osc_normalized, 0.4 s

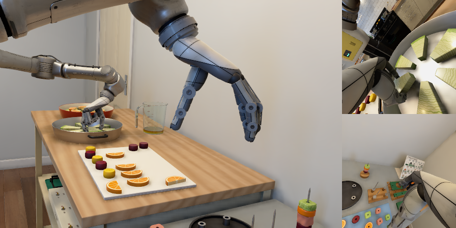R 502 -663 272, 0 0 -100, 71 -71 0, 104, tips 9 -10 133, 25 112 135, 7 113 135, -11 113 131. L 556 231 41, 0 -26 -97, 100 2 0, 24, tips 14 -23 134, 16 -78 135, 7 -48 68, -12 -46 60. Base. Camera 187 -1065 385, 49 85 -19, 87 -49 7

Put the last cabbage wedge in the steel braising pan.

[0.000, 0.000, 0.000, 0.000, 0.000, 0.000, -1.00, 0.000, 0.000, 0.000, 0.000, 0.000, 0.000, 0.000, 0.000, 0.000, 0.000, 0.000, 0.000, -0.002, -0.002, -0.078, 0.000, 0.000, 0.000, 0.80, 0.006, 0.063, 0.013, -0.004, -0.059, 0.012, 0.000, 0.000, 0.000, 0.000, 0.000, 0.000, 0.000, 0.000, 0.000]
